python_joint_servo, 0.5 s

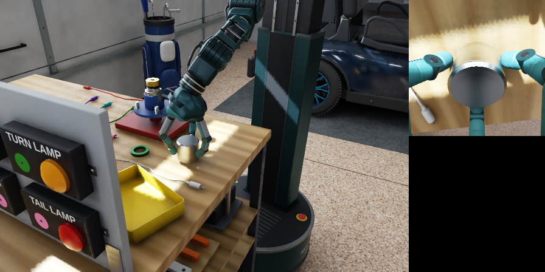R joints -22 26 55 -35 -57 -119, 548 129 872, 0 0 -100, -90 44 0, 59, tips 0 -38 151, 33 19 152, -32 18 152. Torso joints 835. Base. Camera 1040 665 1308, -63 -61 -49, -70 72 0
arm.servo_j([-0.379, 0.459, 0.952, -0.610, -0.994, -2.071])
arm.gripper.move(0.059)
arm.move_thumb(0.000, -0.038, 0.151)
arm.move_index(0.033, 0.019, 0.152)
arm.move_middle(-0.032, 0.018, 0.152)
torso.move(0.835)
base.move(0.000, 0.000, 0.000)

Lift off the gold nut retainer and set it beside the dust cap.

arm.servo_j([-0.380, 0.439, 1.057, -0.582, -1.064, -2.126])
arm.gripper.move(0.069)
arm.move_thumb(0.000, -0.043, 0.153)
arm.move_index(0.037, 0.021, 0.152)
arm.move_middle(-0.038, 0.022, 0.152)
